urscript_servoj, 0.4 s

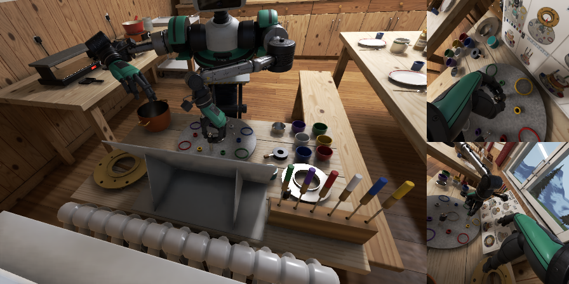R joints 79 76 -42 107 113 -65 -28, 545 -251 944, 14 21 -97, 55 79 25, 96, tips 15 -12 123, 23 106 124, 6 106 125, -10 40 67, -21 39 60. L joints 108 6 -92 72 79 -104 144, 577 -24 788, -5 -30 -95, -17 -94 30, 19, tips 15 -30 124, 24 -63 125, 6 -65 125, -10 -40 62, -21 -40 55. Torso joints 116. Base. Camera 1123 78 1261, -73 -12 -67, -10 99 -7
servoj([1.3757, 1.3242, -0.7362, 1.8612, 1.9700, -1.1260, -0.4962]) # right
rq_move(0) # right
set_thumb([0.015, -0.012, 0.123]) # right
set_index([0.023, 0.106, 0.124]) # right
set_middle([0.006, 0.106, 0.125]) # right
set_ring([-0.010, 0.040, 0.067]) # right
set_little([-0.021, 0.039, 0.060]) # right
servoj([1.8798, 0.1133, -1.6009, 1.2527, 1.3822, -1.8145, 2.5157]) # left
rq_move(204) # left
set_thumb([0.015, -0.030, 0.124]) # left
set_index([0.024, -0.063, 0.125]) # left
set_middle([0.006, -0.065, 0.125]) # left
set_ring([-0.010, -0.040, 0.062]) # left
set_little([-0.021, -0.040, 0.055]) # left
set_torso([0.116])
set_base([0.000, 0.000, 0.0000])

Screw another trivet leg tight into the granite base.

servoj([1.3743, 1.3237, -0.7371, 1.8605, 1.9696, -1.1250, -0.4973]) # right
set_ring([-0.010, 0.040, 0.066]) # right
servoj([1.9164, 0.2331, -1.6501, 1.4270, 1.2879, -1.5749, 1.8081]) # left
rq_move(243) # left
set_thumb([0.016, -0.049, 0.118]) # left
set_index([0.023, -0.055, 0.123]) # left
set_middle([0.006, -0.052, 0.120]) # left
set_ring([-0.010, -0.042, 0.057]) # left
set_little([-0.021, -0.041, 0.052]) # left
set_base([0.000, 0.000, 0.0001])
